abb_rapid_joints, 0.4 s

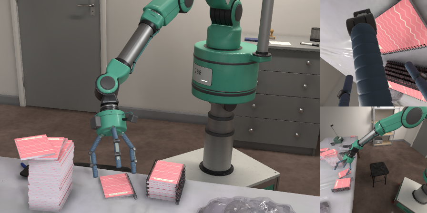R joints -22 48 51 29 57 37 -1, 932 520 58, 22 63 -75, -26 -70 -67, 128. Torso joints 159. Camera 1486 1544 718, -54 -77 -35, -83 56 3
MoveAbsJ [-21.8,48.1,50.7,28.8,57.2,36.6,-1.2], vmax, fine, tool0;
g_MoveTo 128.0;
Set_torso [158.6];

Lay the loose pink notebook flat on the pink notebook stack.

MoveAbsJ [-24.6,56.5,37.7,31.8,35.5,38.0,18.9], vmax, fine, tool0;
